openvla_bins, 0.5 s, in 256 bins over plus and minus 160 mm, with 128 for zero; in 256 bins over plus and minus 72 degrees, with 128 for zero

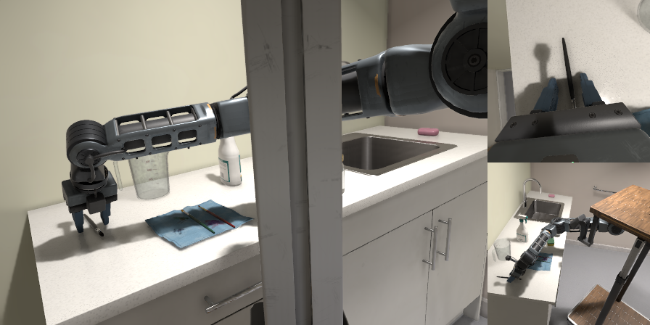R -342 132 774, -24 74 63, 79 -22 57, 44. Camera 1130, -8 -96 -26

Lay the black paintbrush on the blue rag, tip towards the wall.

128 127 127 128 128 128 52
